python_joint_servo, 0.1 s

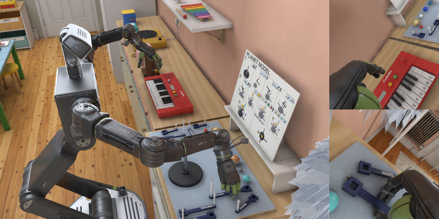R joints 78 48 -89 66 51 -92 110, 560 -475 804, 0 0 -100, 2 -100 0, 21, tips 15 28 124, 23 64 125, 6 64 125, -10 40 66, -21 39 60. L joints 110 85 -85 123 96 -74 16, 393 310 1025, 0 0 -100, -90 43 0, 96, tips 15 12 123, 24 -105 124, 6 -106 125, -10 -40 66, -22 -39 60. Torso joints 341. Base. Camera 137 -1320 1802, 17 82 -54, 97 -23 -5
right.servo_j([1.367, 0.838, -1.556, 1.151, 0.887, -1.603, 1.915])
right.gripper.move(0.021)
right.move_thumb(0.015, 0.028, 0.124)
right.move_index(0.023, 0.064, 0.125)
right.move_middle(0.006, 0.064, 0.125)
right.move_ring(-0.010, 0.040, 0.066)
right.move_little(-0.021, 0.039, 0.060)
left.servo_j([1.915, 1.481, -1.476, 2.152, 1.672, -1.292, 0.271])
left.gripper.move(0.096)
left.move_thumb(0.015, 0.012, 0.123)
left.move_index(0.024, -0.105, 0.124)
left.move_middle(0.006, -0.106, 0.125)
left.move_ring(-0.010, -0.040, 0.066)
left.move_little(-0.022, -0.039, 0.060)
torso.move(0.341)
base.move(0.000, 0.000, 0.000)

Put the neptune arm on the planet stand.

right.servo_j([1.365, 0.833, -1.555, 1.139, 0.888, -1.606, 1.919])
right.gripper.move(0.014)
right.move_thumb(0.015, 0.032, 0.124)
right.move_index(0.023, 0.060, 0.125)
right.move_middle(0.006, 0.060, 0.125)
right.move_little(-0.021, 0.038, 0.059)
left.servo_j([1.915, 1.480, -1.476, 2.151, 1.672, -1.292, 0.271])
left.move_index(0.023, -0.106, 0.124)
left.move_little(-0.021, -0.039, 0.060)
